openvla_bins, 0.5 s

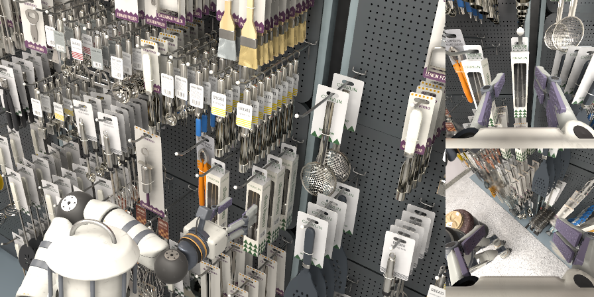R 147 364 1140, -22 25 94, 98 7 20, 120. L 35 138 1409, 60 -42 68, 80 35 -49, 58. Camera 2050, 3 -84 -54

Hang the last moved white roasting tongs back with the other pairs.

128 128 128 128 128 128 255 62 119 156 128 128 128 123
